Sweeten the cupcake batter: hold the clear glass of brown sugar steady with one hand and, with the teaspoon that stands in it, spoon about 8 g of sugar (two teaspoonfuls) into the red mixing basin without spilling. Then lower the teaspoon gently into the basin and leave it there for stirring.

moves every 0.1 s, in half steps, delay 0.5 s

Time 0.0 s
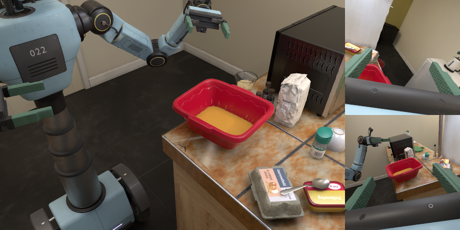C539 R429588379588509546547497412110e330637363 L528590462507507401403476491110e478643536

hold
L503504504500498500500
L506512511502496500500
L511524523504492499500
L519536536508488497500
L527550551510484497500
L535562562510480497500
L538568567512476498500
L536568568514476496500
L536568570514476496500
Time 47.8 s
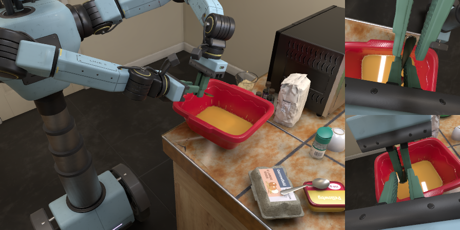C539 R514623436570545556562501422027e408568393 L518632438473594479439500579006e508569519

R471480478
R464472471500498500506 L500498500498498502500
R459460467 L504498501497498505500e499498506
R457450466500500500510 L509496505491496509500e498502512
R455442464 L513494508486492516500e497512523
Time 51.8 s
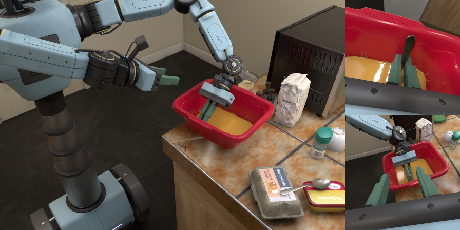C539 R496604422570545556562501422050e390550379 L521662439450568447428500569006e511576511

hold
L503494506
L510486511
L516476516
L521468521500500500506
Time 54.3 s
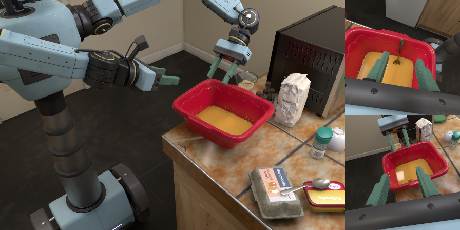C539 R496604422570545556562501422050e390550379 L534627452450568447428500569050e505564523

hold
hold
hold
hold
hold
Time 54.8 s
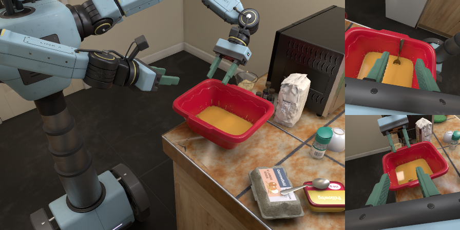C539 R496604422570545556562501422050e390550379 L534627452450568447428500569050e505564523

hold
hold
hold
hold
hold
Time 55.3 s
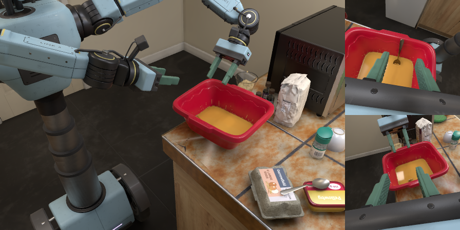C539 R496604422570545556562501422050e390550379 L534627452450568447428500569050e505564523

done
